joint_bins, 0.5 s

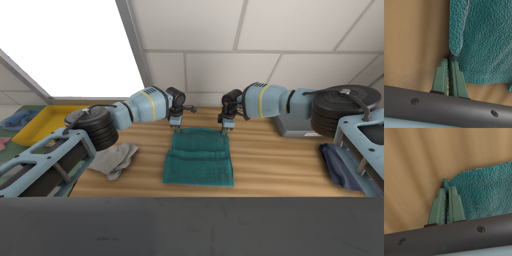R joints 105 20 -118 65 -77 65 -43, 562 -170 815, -8 1 -100, -99 8 8, 5. L joints 92 6 -92 49 83 -80 -51, 577 75 815, -8 1 -100, -99 8 8, 5. Torso joints 463. Base. Head 0 52. Camera 152 0 1373, 62 0 -79, 0 -100 0

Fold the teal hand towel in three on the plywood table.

152 145 122 179 108 119 166 16 139 157 128 195 113 130 168 14 128 128 128 128 128 128
